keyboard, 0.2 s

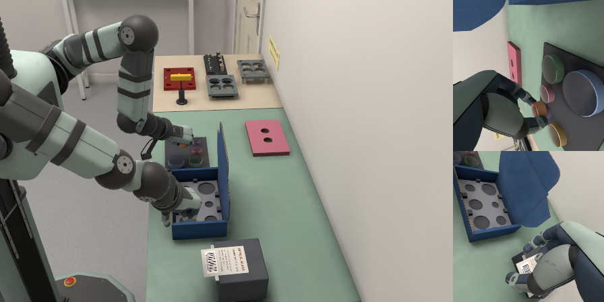R -84 692 651, -19 98 8, 77 10 63, 22, tips 13 15 104, 13 63 105, 6 37 63, -9 34 55. L -110 820 1089, -1 77 64, -100 -1 -1, 9, tips 13 -23 104, 13 -54 105, 5 -37 54, -9 -35 49. Base. Camera 878, 2 61 79, 100 -3 0

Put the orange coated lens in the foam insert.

R> x1 L> d9 r25 s29 e7 x9 middle 0 -1 -2 ring 0 -1 -1
